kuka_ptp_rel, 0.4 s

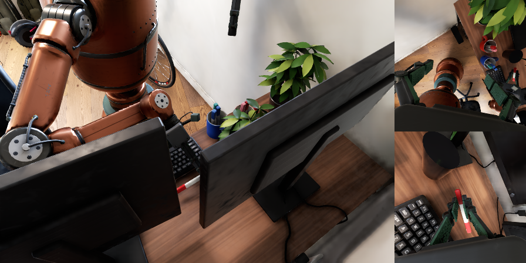R joints 6 78 -40 137 3 -81 34, 495 -461 77, 63 -40 -66, 32 -65 69, 14. L joints 106 38 -63 104 109 -100 94, 515 -36 353, 0 -1 -100, 3 -100 1, 138. Torso joints 353. Camera 555 -810 822, -12 55 -82, 98 21 0

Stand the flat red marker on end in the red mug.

R: PTP_REL {A1 1.50, A2 -11.07, A3 -8.40, A4 1.19, A5 -24.97, A6 -9.09, A7 3.65}
R: GRIP(0.3)
L: PTP_REL {A1 -0.15, A2 -0.03, A3 -0.09, A4 0.01, A5 -0.12, A6 0.09, A7 -0.04}
SET_torso({t1 1.2})
